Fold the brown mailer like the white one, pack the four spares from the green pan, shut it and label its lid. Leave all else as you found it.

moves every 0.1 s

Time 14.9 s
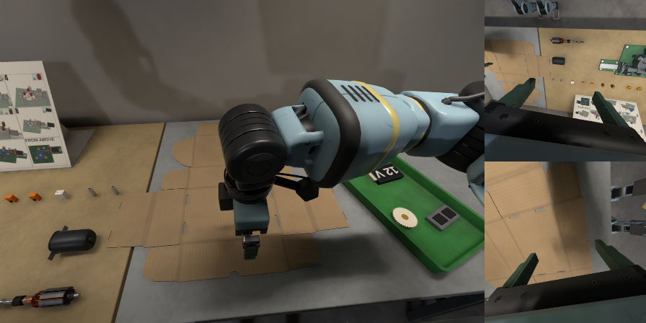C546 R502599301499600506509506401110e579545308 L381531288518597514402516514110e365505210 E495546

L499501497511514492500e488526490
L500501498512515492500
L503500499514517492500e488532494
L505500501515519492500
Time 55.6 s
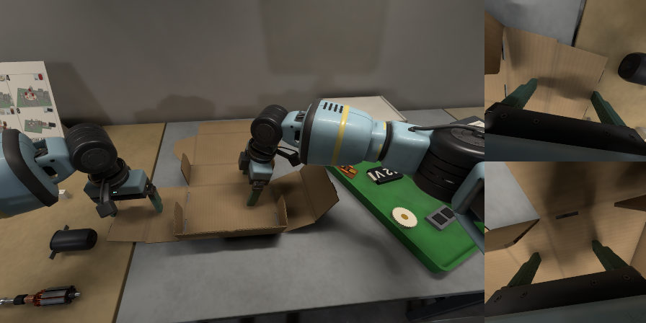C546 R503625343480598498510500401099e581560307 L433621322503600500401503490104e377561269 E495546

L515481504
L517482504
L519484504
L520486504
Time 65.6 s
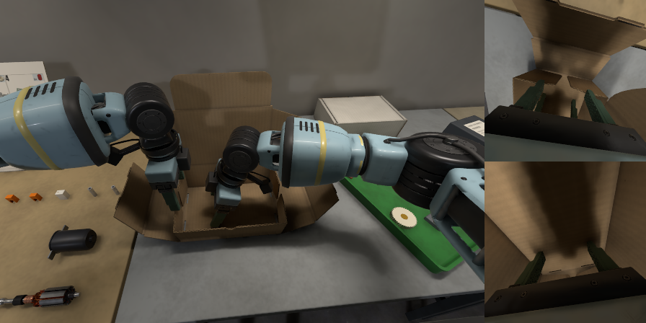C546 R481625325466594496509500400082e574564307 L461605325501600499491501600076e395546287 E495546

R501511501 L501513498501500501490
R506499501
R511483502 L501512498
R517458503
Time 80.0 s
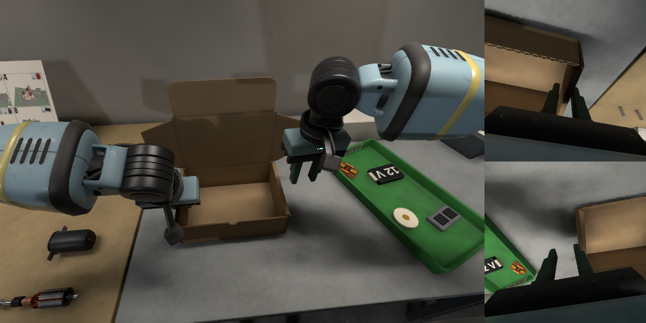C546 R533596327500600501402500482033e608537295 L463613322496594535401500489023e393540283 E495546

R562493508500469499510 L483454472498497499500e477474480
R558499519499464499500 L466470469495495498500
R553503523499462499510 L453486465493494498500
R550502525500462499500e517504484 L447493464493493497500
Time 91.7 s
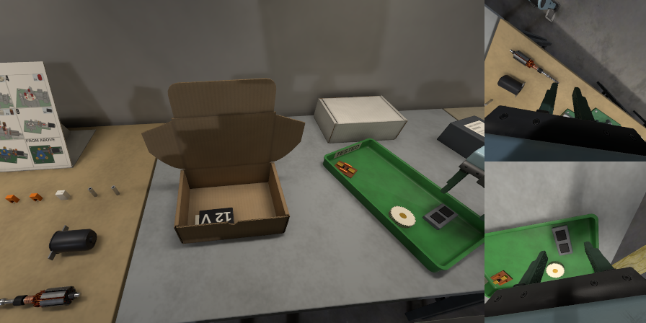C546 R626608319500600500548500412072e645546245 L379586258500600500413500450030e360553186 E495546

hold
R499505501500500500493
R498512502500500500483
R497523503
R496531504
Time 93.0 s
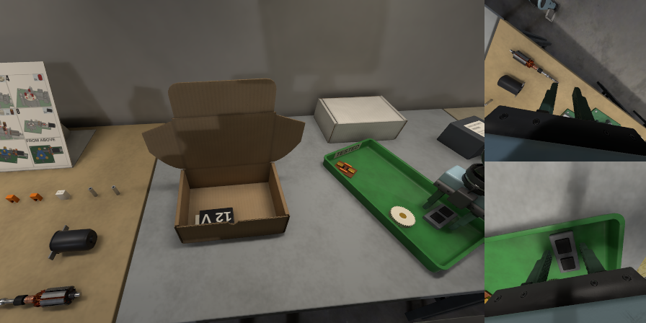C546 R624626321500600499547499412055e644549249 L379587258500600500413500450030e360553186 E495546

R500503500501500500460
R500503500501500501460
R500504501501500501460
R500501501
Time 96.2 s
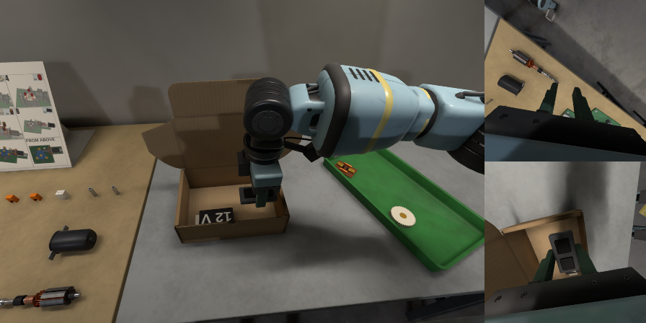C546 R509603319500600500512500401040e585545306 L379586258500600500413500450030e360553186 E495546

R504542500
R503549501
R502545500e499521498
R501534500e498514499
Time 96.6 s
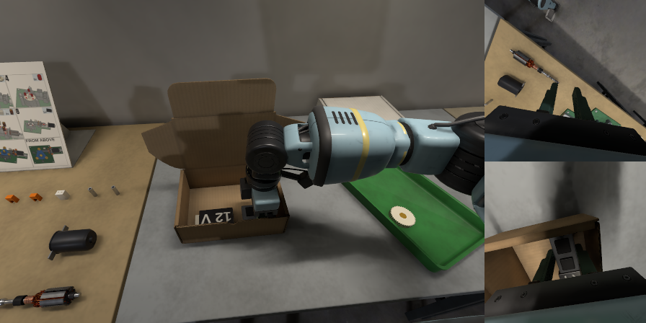C546 R510621319500600500512500401040e585555306 L379586258500600500413500450030e360553186 E495546

R500522500
R500514500500500500510
R500504500500500500508
hold
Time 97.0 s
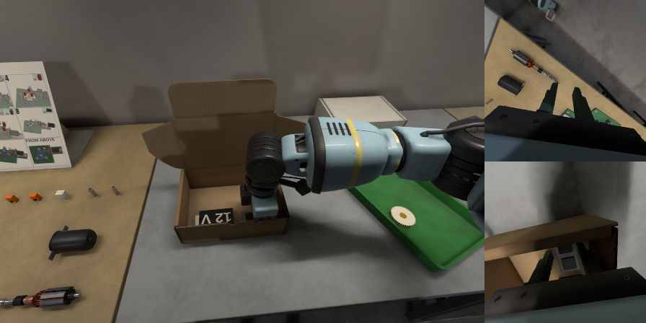C546 R510626319500600500512500401047e585557305 L379586258500600500413500450030e360553186 E495546

R501502499
R500500500
R500487500
R500471500
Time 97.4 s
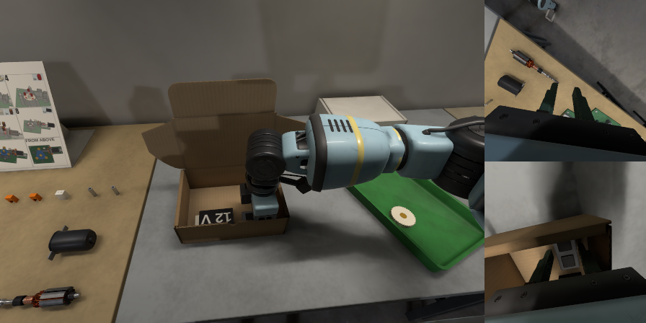C546 R510624319500600500512500401048e585557305 L379586257500600500413500450030e360553186 E495546

R500452500
R502442499e506468500
R513443501500502500500
R527452504500503500503
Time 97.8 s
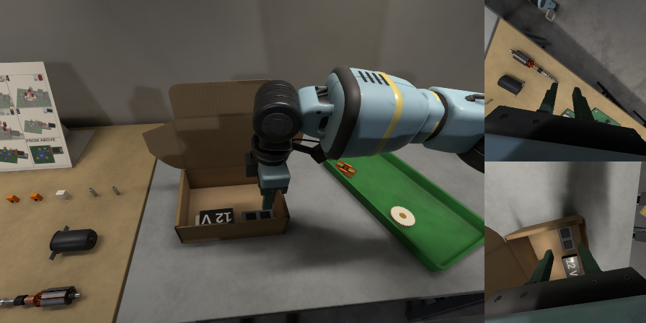C546 R513599319500600500510500401048e588545305 L379587258500600500413500450030e360553186 E495546

R544472506500505500500
R557489509501508501504
R563498513501511501500e551500473
R562499518501513501506e544498472
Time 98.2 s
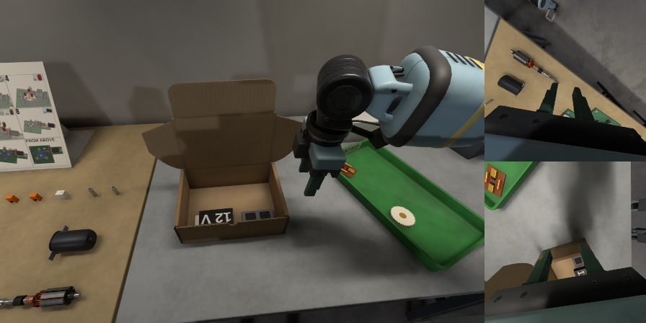C546 R537594324499600502497502400059e607542296 L379586258500600500413500450030e360553186 E495546

R557500526501517501500
R554501534501522502506
R551502539501525503500
R548502542501526503507
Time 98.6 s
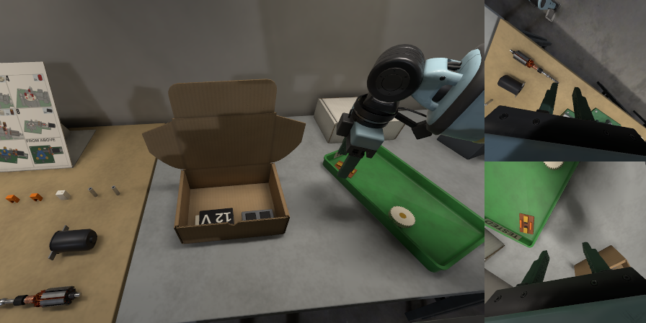C546 R560595339496600504465502406071e620543287 L379587258500600500413500450030e360553186 E495546

R547504543501527503500
R545506543501526503504e502501498
R539517537501523503500e500504500
R530527529501518502500
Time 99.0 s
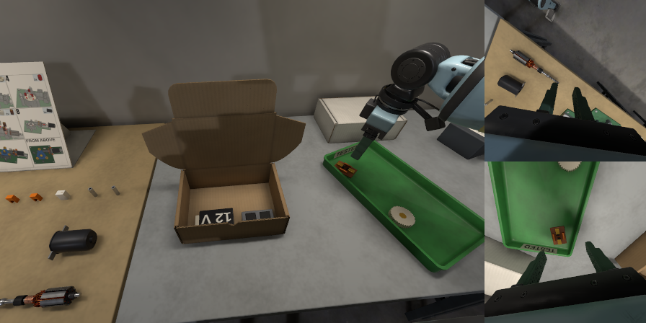C546 R578600356493600506434500425076e622545286 L379587258500600500413500450030e360553186 E495546

R517530516501510501500
R505523506
R499513501
R498504500500500500500
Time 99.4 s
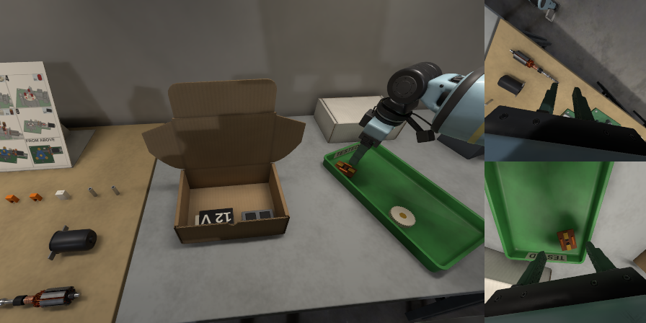C546 R581608359493599508430500429076e621549286 L379586258500600500413500450030e360553186 E495546

hold
hold
R499505500500500500493
R499511500500500500481
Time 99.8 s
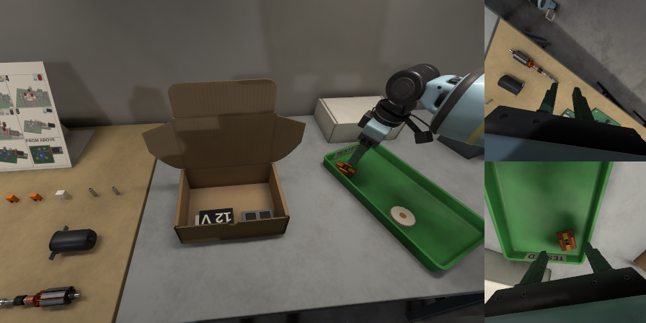C546 R580609359492599507430500429063e621549286 L379586258500600500413500450030e360553186 E495546

R498523501
R498531501
R498532500
R499526500e497507502
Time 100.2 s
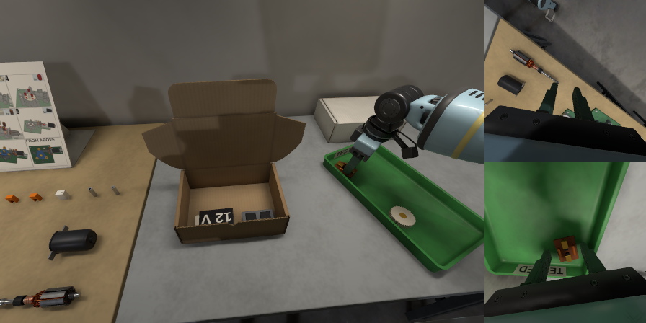C546 R580621359492599507430500429057e620554287 L379586258500600500413500450030e360553186 E495546

R500519500
R500513500
R500507500
hold
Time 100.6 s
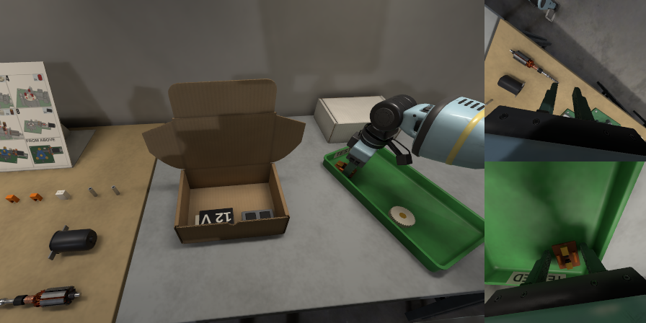C546 R580626359492599507430500429057e619556288 L379586258500600500413500450030e360553186 E495546

hold
R500502500500500499460
R500502500500500499460
R500502500500500500460
hold
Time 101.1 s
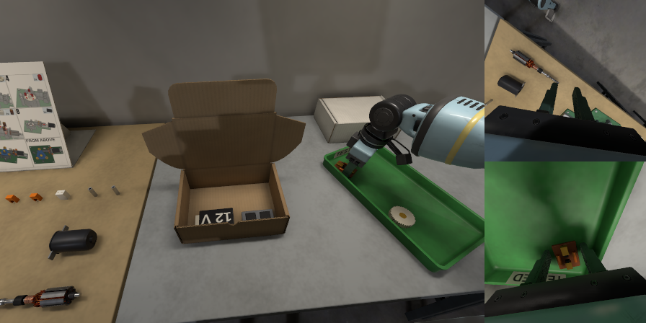C546 R579626359493599507430500429057e619556288 L379586258500600500413500450030e360553186 E495546

hold
R501502501500500500460
R502502501500500500490
R502502501500500500490
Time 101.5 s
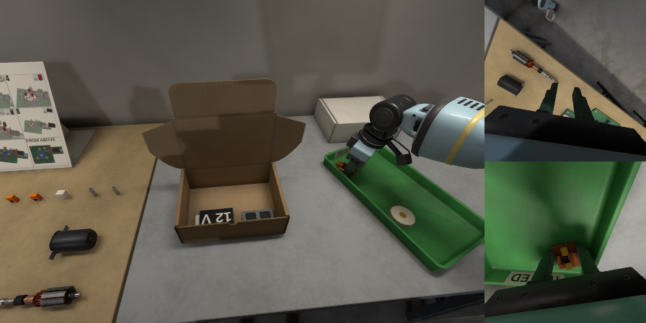C546 R579626359492599507430500429044e619556288 L379586258500600500413500450030e360553186 E495546

R502500500500501499490
R501486500
R500469500
R497450498500501501500
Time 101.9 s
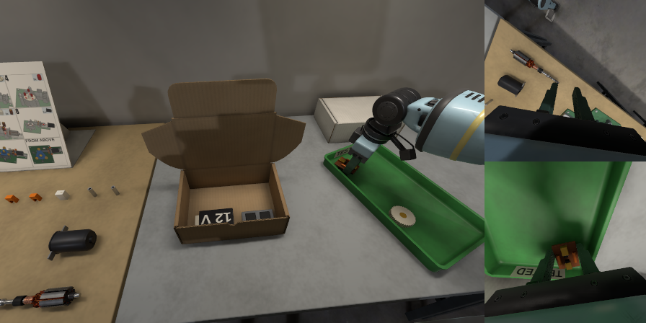C546 R579619359493599507429500429044e619553287 L379586258500600500413500450030e360553186 E495546

R493442493500503500500
R482444482500507500500e505476497
R471455472499512500500e505479495
R462472463499517500500e503487497
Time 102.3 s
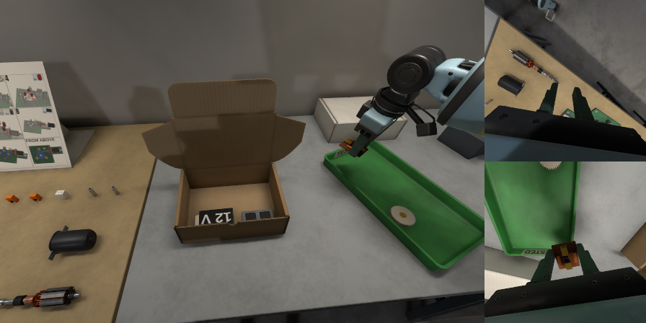C546 R572597352494599508422501437044e622544285 L379586258500600500413500450030e360553186 E495546

R455487458499519500500e500493500
R452498455499520500500
R450500457499520501500
R445502466499519501500
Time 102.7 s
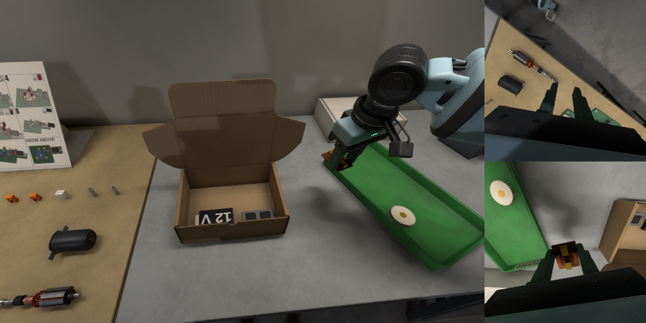C546 R553593333497599510407501462044e620542287 L379586258500600500413500450030e360553186 E495546

R440502478499517501500e465497528
R437502494500513501500e454496532
R437502508500510500500e446497532
R441505515500507500500e444500528
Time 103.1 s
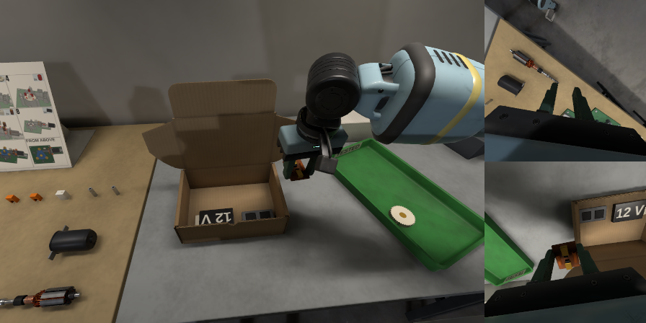C546 R527594330499600510402501482044e601541300 L379586258500600500413500450030e360553186 E495546

R447507516500506501500
R464511512
R481513508501502501500
R494510504
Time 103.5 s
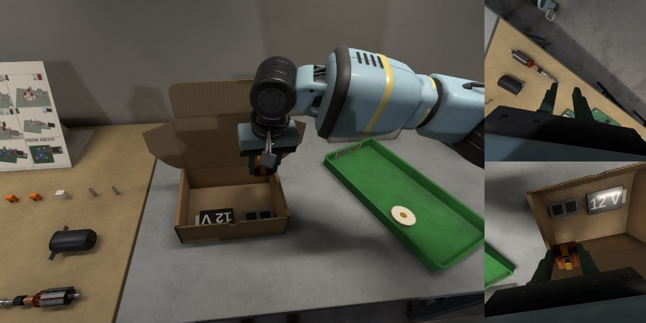C546 R511598335499599510401500488044e585543306 L379586258500600500413500450030e360553186 E495546

R499504501
hold
hold
R499512499
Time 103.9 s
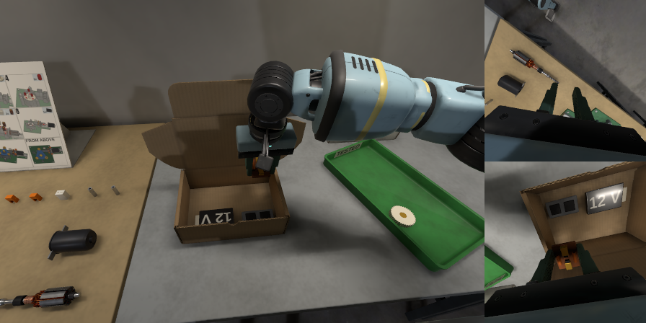C546 R510599335498599510401500488044e585544306 L379586258500600500413500450030e360553186 E495546

R498526498
R498541498500501500500
R498548498e496522500
R499545498500501500500e496519499
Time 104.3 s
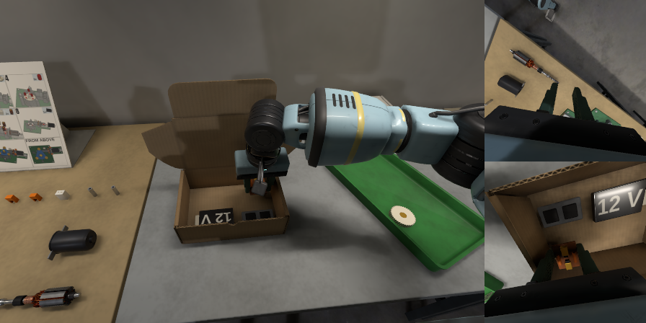C546 R509617334499599510401500489044e584552306 L379586258500600500413500450030e360553186 E495546

R499534500
R500522500
R500514500500500500510
R500505500500500500508
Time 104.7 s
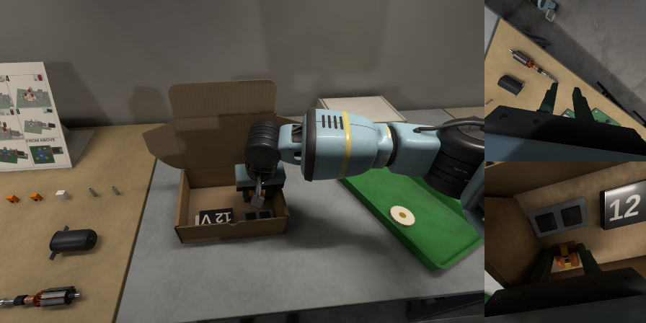C546 R509626334499599510401500490053e583557306 L379587258500600500413500450030e360553186 E495546

hold
hold
R501499499
R501486496
R501469494
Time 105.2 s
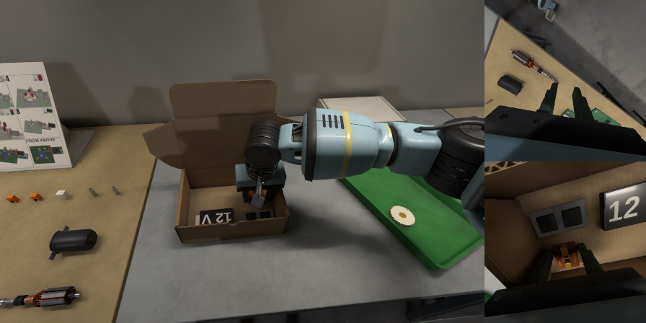C546 R509624333499600510401500490052e583557306 L379587258500600500413500450030e360553186 E495546

R500450495
R503441496500501500503e505467501
R516444497500504500500
R533457496500509499507
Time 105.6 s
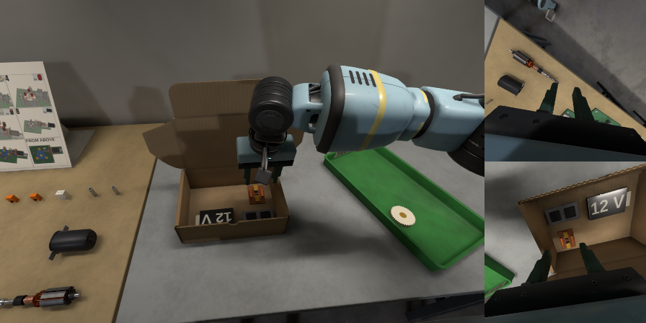C546 R512601331499599511400500492055e588544306 L379587258500600500413500450030e360553186 E495546

R551477495500513499500
R562493494501516499505
R567500493501518499500e554498471
R567500491501518499506e552498466
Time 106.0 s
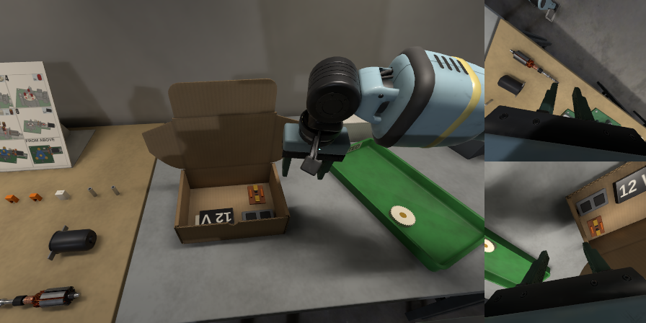C546 R537595329503599512401501515066e608542296 L379586258500600500413500450030e360553186 E495546

R566500489501518499500e549499462
R566501489501518499506
R566501489501517499500
R566500489502517499506
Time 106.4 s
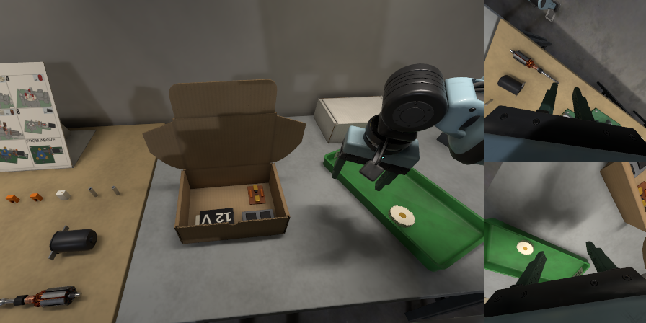C546 R565595325507599513408501540078e628543278 L379587258500600500413500450030e360553186 E495546

R566501489502518499500
R565504489502517499504
R557515490502515499500
R545526492502512499500
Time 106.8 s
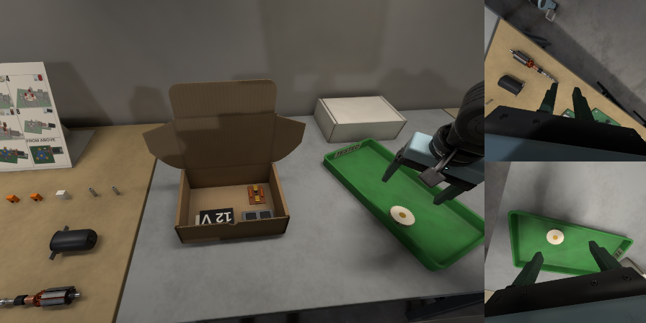C546 R592598320511598514421500562088e641545258 L379587258500600500413500450030e360553186 E495546

R526528496501507499500
R510524499
R501514500
R500505500
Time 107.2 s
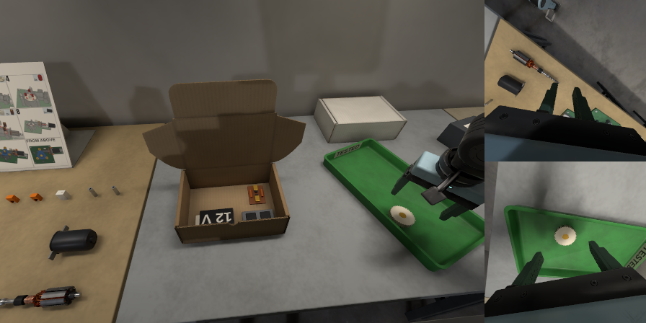C546 R599608319513598514425500566088e643547253 L379587258500600500413500450030e360553186 E495546

hold
hold
R500505501500500500494
R500512502500500500484
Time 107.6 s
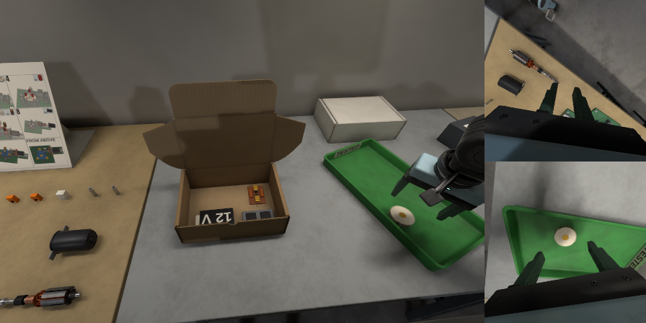C546 R599610319513598514425500566077e642548253 L379587258500600500413500450030e360553186 E495546

R501523503
R501532504
R500531503
R500525501e499502504
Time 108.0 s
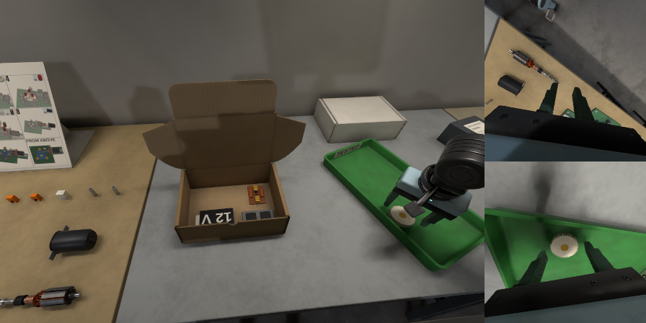C546 R599622320513598514425500566072e642550255 L379587258500600500413500450030e360553186 E495546

R500518500
R500512500
R500507500
hold
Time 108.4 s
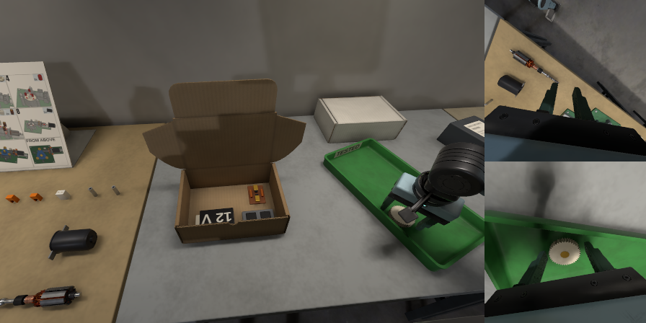C546 R600625321513598514425500566072e641550257 L379587258500600500413500450030e360553187 E495546

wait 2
R501502500
R501501500500500500460
R500500500500500500460
R500500500500500500460
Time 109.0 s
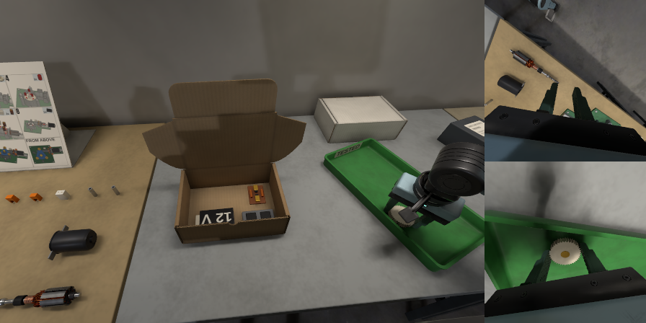C546 R599625320513598514425501566056e641550256 L379586258500600500413500450030e360553186 E495546

R500500500500500500490
R500498500500500500490
R500485499500500500490
R500469500
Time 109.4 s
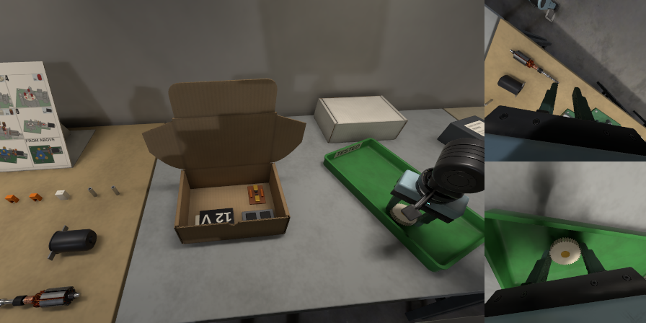C546 R600621320513598514425500566055e641550255 L379586258500600500413500450030e360553186 E495546

R496452500
R489442501500498500500
R475445503500495500500
R460456505499491501500e487487529
